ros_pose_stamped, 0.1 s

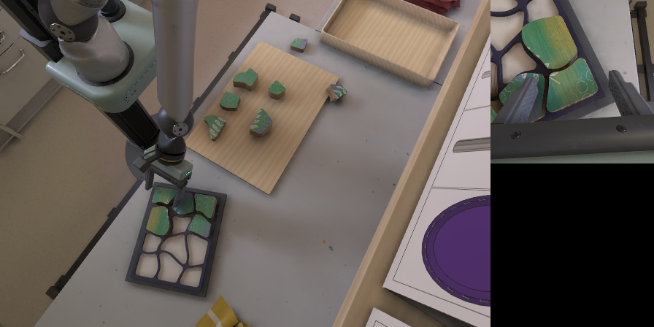R 387 -213 51, 2 -62 -79, -100 -3 0, 79. Camera 673 -229 758, -20 26 -94, 85 53 -3
pose: {position: {x: 0.3872, y: -0.2126, z: 0.0510}, orientation: {x: 0.680, y: -0.657, z: 0.233, w: 0.228}}
gripper: {position: 0.0793}

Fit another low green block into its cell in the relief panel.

pose: {position: {x: 0.3872, y: -0.2124, z: 0.0515}, orientation: {x: 0.679, y: -0.658, z: 0.234, w: 0.228}}
